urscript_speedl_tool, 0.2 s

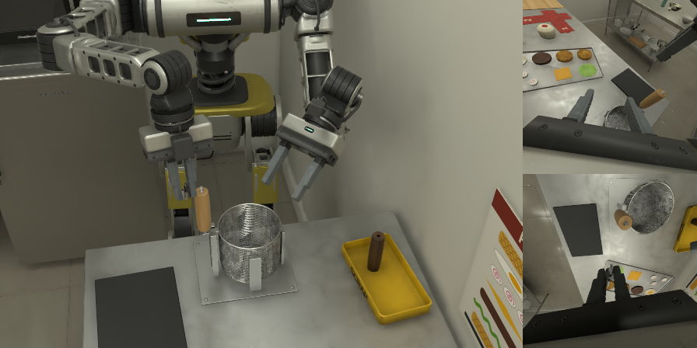R -130 749 823, 8 97 -24, 93 2 37, 14. L 38 774 862, -51 58 -63, -78 0 62, 56. Camera 1891, 0 65 76, 100 0 0

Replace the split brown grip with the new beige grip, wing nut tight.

speedl(in_tool([0.066, 0.053, -0.008, -0.06, 0.30, -0.62]), a=5) # right
rq_move(254) # right
speedl(in_tool([0.000, 0.000, 0.000, 0.00, 0.00, 0.00]), a=5) # left
rq_move(125) # left
